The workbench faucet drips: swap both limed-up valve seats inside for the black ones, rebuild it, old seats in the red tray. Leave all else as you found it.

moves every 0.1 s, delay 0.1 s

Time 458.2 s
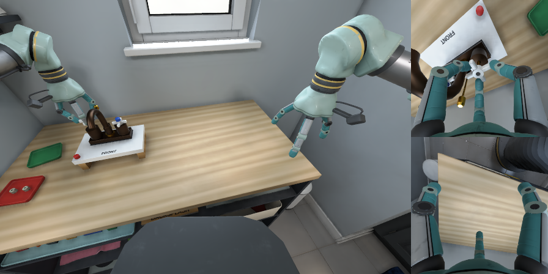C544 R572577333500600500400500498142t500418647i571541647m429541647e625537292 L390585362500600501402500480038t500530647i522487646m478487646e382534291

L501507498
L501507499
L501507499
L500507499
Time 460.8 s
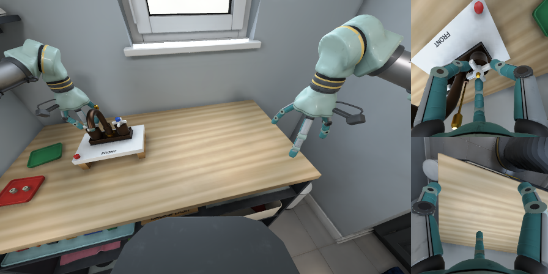C544 R572577333500600500400500498142t500418647i571541647m429541647e625537292 L389591362499600502402500480041t500532647i523486646m477486646e380538290

L500487498t500505499i507497500m493497500
L500477496t500493499i498502501m503502501
L496471484500501500500t500490500m504503501
L491473470500502499500t500495499i495503499m505503499
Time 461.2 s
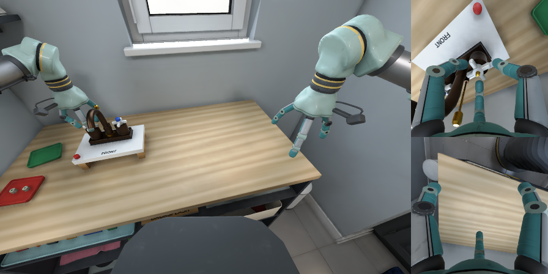C544 R572577333500600500400500498142t500418647i571541647m429541647e625537292 L389588361500600502402500482046t500532647i526484647m474485647e381535290

L485486453500502498500t500497500i498502500m502502500
L482501443499503497500t500495500i496503500m504502500
L481516442499503497500t500495500
L484527449t500495500i496502500m504502500
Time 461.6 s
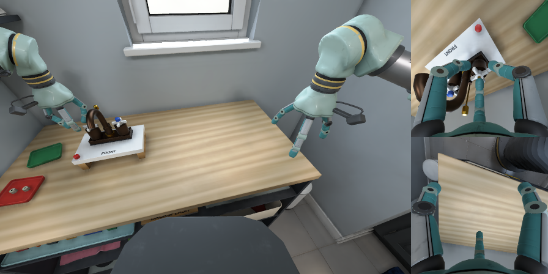C544 R572577333500600500400500498142t500418647i571541647m429541647e625537292 L385584349501600502401502484034t500525647i522488647m478488647e371536276

L489534465t500497499i497501499m503502499
L495538480500501499500t500494498i493504497m507504497
L499536491t500499499i498501499m502501499
L500530496t500497499i496503499m504502499
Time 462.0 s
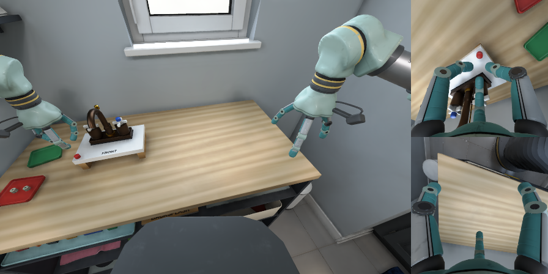C544 R572577333500600500400500498142t500418647i571541647m429541647e626537292 L382595338503600501401503486022t500519645i516490645m484491645e366543268

L501519498t500503502i503498502m497498502
Lt500499500i499501500m501501500
Lt500502501i502499501m497499501
hold
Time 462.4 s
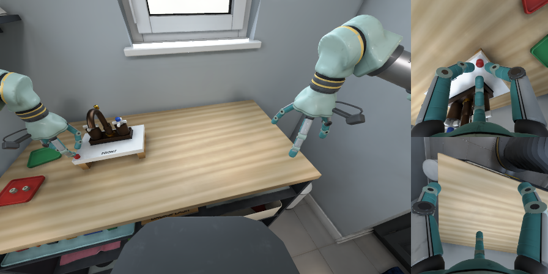C544 R572577333500600500400500498142t500418647i571541647m429541647e626537292 L382601338503600501401503486022t500520646i516491646m484491646e365545268

Li502499501m498499501
hold
hold
L500506499
L500512499
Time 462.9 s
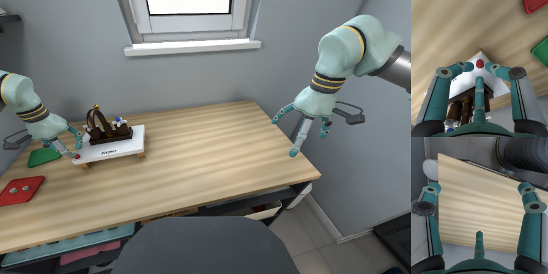C544 R572577333500600500400500498142t500418647i571541647m429541647e625537292 L382602338503600501401504486026t500521646i518490646m482490647e365545268

L500517499
L500518499t500496500i497502500m504502500
L501513499500501500500t500495500i496502500
Lt500495500i496502500m505502500
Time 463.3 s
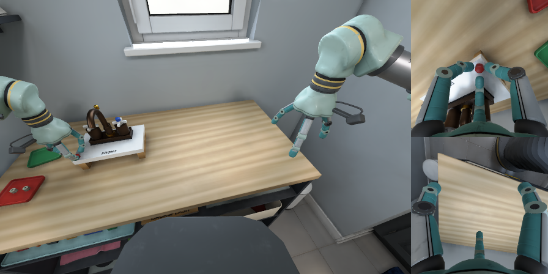C544 R572577333500600500400500498142t500418647i571541647m429541647e626537292 L382607338503600501401504486023t500519647i517490647m483490647e365547268

L501501499500502500500t500495500i496502500m505502500
Lt500498500i498501500m502501500
L500500499500502500500t500495498i494503497m506503497
L500500499500502500500t500491495i488507493m512507493
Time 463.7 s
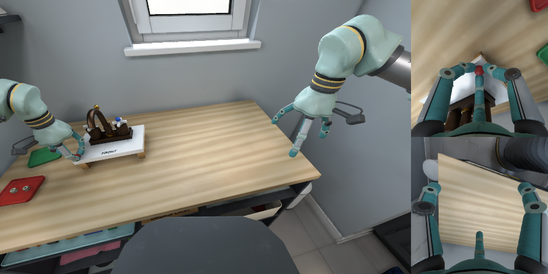C544 R572577333500600500400500498142t500418647i571541647m429541647e625537292 L382608338503600501401504488016t500516647i514492647m487492647e365547268

Lt500487493i484509490m515509490
L501497499500502500500i485508491m514508491
L502488500i486508492
L503475503m513507492
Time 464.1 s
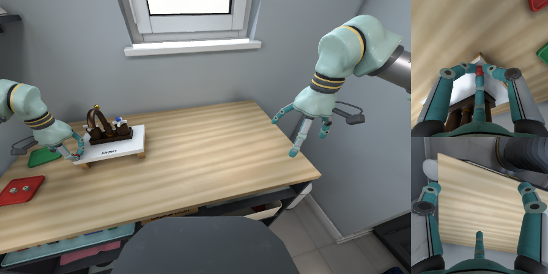C544 R572577333500600500400500498142t500418647i571541647m429541647e626537292 L382608338504600501401504490012t500514646i513493645m488494645e365547268

L506459512e509480514
L509447521500499500500e516472525
L514442533
L517442542500498501500
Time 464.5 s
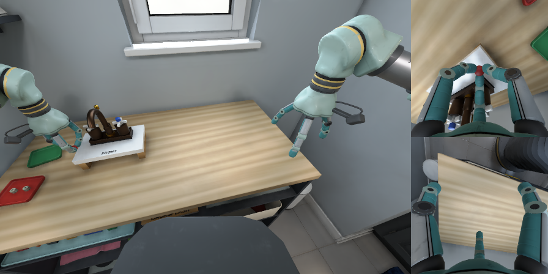C544 R572577333500600500400500498142t500418647i571541647m429541647e626537292 L383597342504600501401504490012t500514646i513493645m488494645e367543271

L520447549500498501500
L520454550500498501500
L517473541500498500500
L512492528
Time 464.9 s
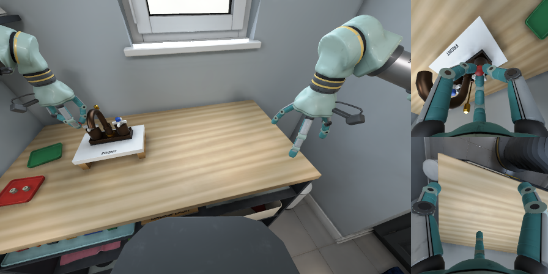C544 R572577333500600500400500498142t500418647i571541647m429541647e625537292 L389581358503600500401503488012t500514646i513493645m488494645e380532287

L507503514
hold
L501502501
hold
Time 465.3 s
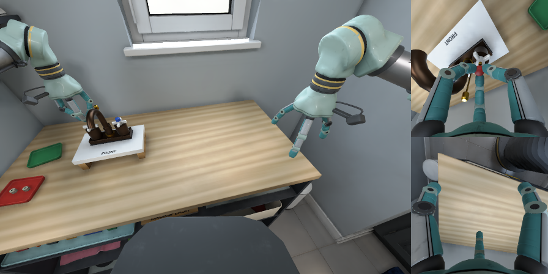C544 R572577333500600500400500498142t500418647i571541647m429541647e626537292 L390582362503600501401503487012t500514646i513493645m488494645e383532291

hold
Lm513506493
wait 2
L500502499
L500506499
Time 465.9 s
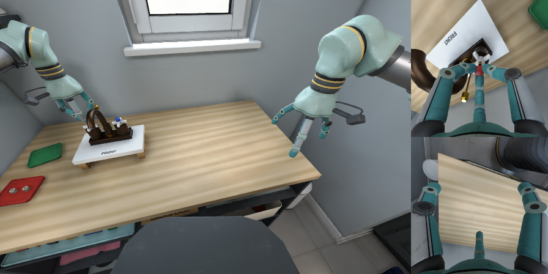C544 R572577333500600500400500498142t500418647i571541647m429541647e625537292 L390582362503600501401503487013t500514646i513493645m488493645e383532291

L500509499
L500510499
L500510499
L501509498
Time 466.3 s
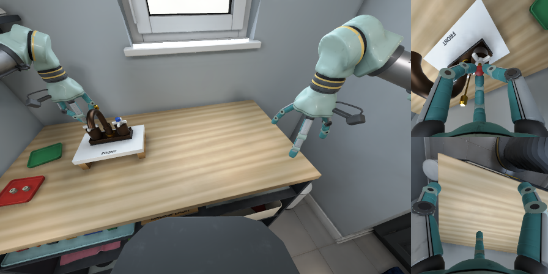C544 R572577333500600500400500498142t500418647i571541647m429541647e625537292 L390584362503600501401503487013t500514646i513493645m488493645e382533291

L501506498
hold
hold
hold
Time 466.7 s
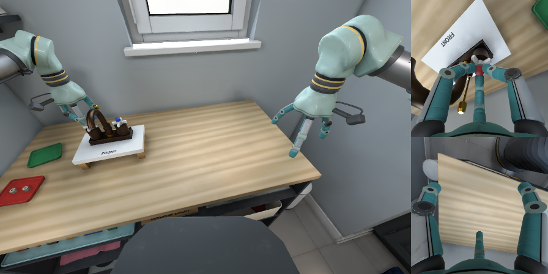C544 R572577333500600500400500498142t500418647i571541647m429541647e625537292 L390587362503600501401503487013t500514646i513493645m488493645e382535291

hold
Lt500494497i493505496m507503497
L500499499500501500500t500499500i499500500m501500500
Lt500502500i501499500m499499500
L500499499500502500500t500503500i502499500m498499500
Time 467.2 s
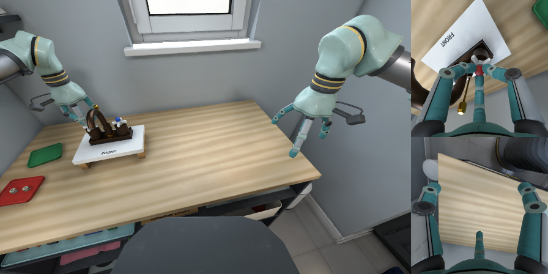C544 R572577333500600500400500498142t500418647i571541647m429541647e625537292 L390587362503600501401503487014t500515646i514493646m488493646e382535291

Lt500503499i503499499m497499499
L501497499
L501492498501501500500t500502500i501499500m498499500
L501487498t500497501i498500501m502501501
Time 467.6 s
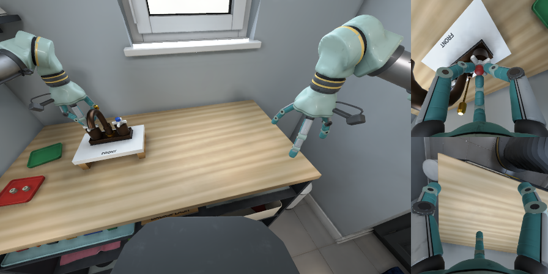C544 R572577333500600500400500498142t500418647i571541647m429541647e625537292 L390587362503600501401504489021t500518646i517491645m485492645e382535291

L501488498t500497501m502501501
L500491499500501500500t500496501i497501501m503501501
L501496499500502500500t500495500i497502500m504502500
Lt500495500i496502500m504502500
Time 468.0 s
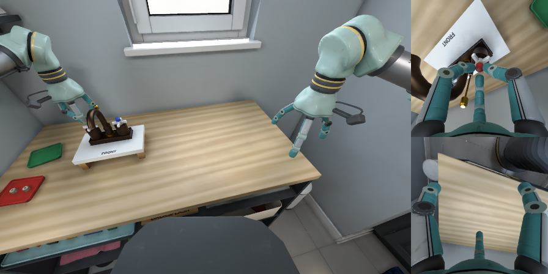C544 R572577333500600500400500498142t500418647i571541647m429541647e625537292 L390584362503600501401504489017t500516647i515491646m486492646e382533291

L501498499500502500500t500494500i496503500m504503500
Lt500495500i496502500m504502500
L500498498500502500500t500494500i496502500m504502500
Lt500495500i496502500m505502500
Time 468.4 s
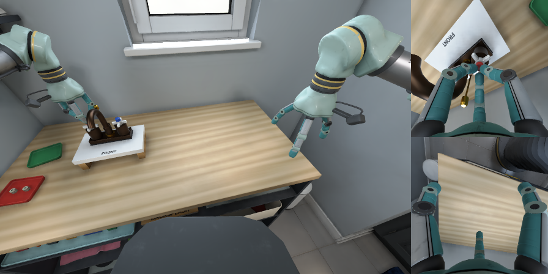C544 R572577333500600500400500498142t500418647i571541647m429541647e625537292 L390584362504600501400504491005t500509647i511494647m491495647e382533291

L500499498500502500500i496503500m505503500
Lt500498499i495503500
L500503499t500496498i497502498m503503498
L501506499t500494497i495503497m505504496
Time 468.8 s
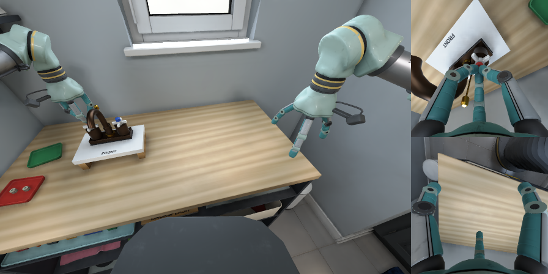C544 R572577333500600500400500498142t500418647i571541647m429541647e625537292 L390584362504600501400504493000t500507648i508495648m493495648e382533291

L501509499t500491496i493504495m508505494
L501512499t500492496
hold
hold
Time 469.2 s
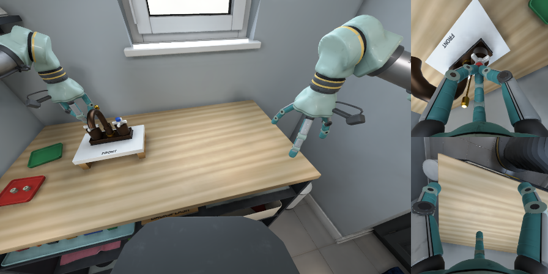C544 R572577333500600500400500498142t500418647i571541647m429541647e625537293 L390584363503600502400503493000t500506647i508495647m493495647e382534292

hold
hold
L500514499
L500517499
hold
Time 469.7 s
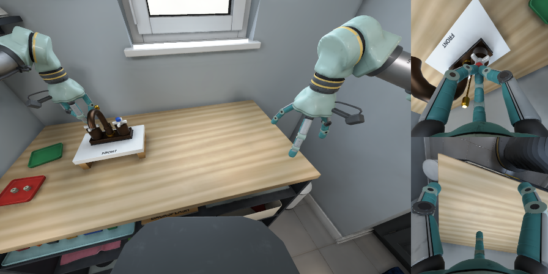C544 R571577334500600500400500498142t500418647i571541647m429541647e625538293 L390584363503600502400503493000t500506647i508495647m493495647e382534292

hold
hold
hold
L500509499
L500502499
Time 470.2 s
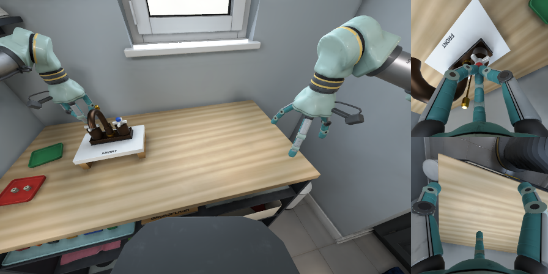C544 R571577334500600500400500498142t500418647i571541647m429541647e625538294 L390585363503600502400503493000t500506647i508495647m493495647e382534293

L500492499t500502499i501500498m500501498
L500481499t500519500i515492500m485492500
L501469499t500530500i524487500m475486500
L501460495t500527500i522487501m476487501
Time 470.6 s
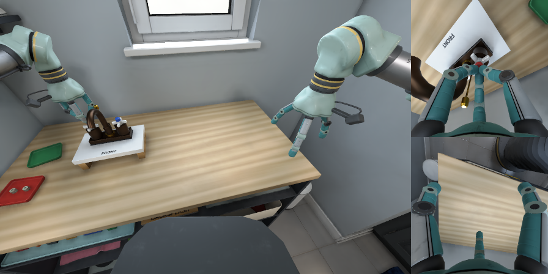C544 R572577333500600499400500498142t500418647i571541647m429541647e625537292 L390583362504600500400504493016t500517647i514491646m487492646e383531291

L500466484i514492500
L497479471
L494499457
L492514447500500500500
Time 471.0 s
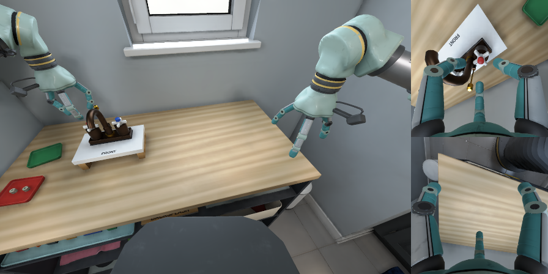C544 R572577333500600500400500498142t500418647i571541647m429541647e625537292 L390573358503600501400503494059t500538647i532481646m467482647e380528286

L492522440
L492523437
L493518434
L493510433
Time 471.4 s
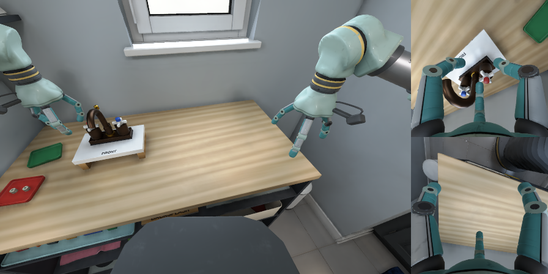C544 R572577333500600500400500498142t500418647i571541647m429541647e626537292 L387580341503600501400503494060t500538647i533481646m467481647e368534270

L493498436
L494487442
L495479455
L497477470
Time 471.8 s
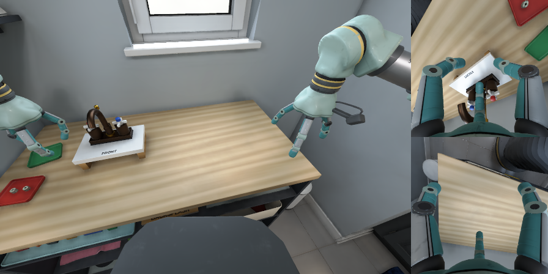C544 R572577333500600500400500498142t500418647i571541647m429541647e626537292 L385580324503600502400503494060t500538647i533481646m467481647e362538258

L499482483
hold
hold
hold
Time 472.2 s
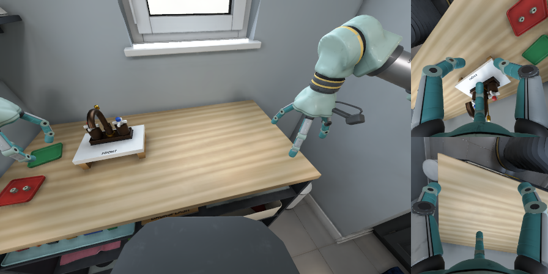C544 R572577334500600500400500498142t500418647i571541647m429541647e625537293 L384575317503600501400504494060t500538647i533481646m467481647e361539253

hold
hold
hold
hold
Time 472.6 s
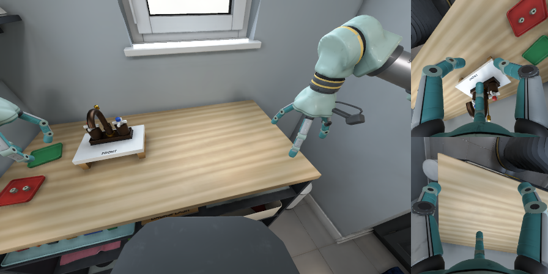C544 R572577334500600500400500498142t500418647i571541647m429541647e625537292 L384575316503600501400504494060t500538647i533481646m467481647e361539253

hold
L501498499
hold
hold
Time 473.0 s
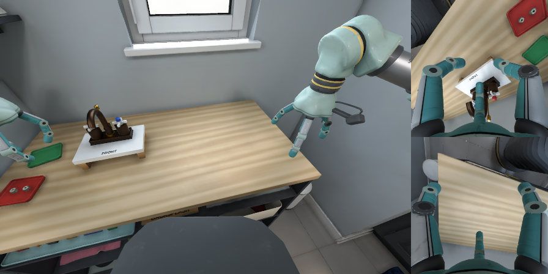C544 R572577334500600500400500498142t500418647i571541647m429541647e625537292 L385575316503600501400504494060t500538647i533481646m467481647e361538253

done
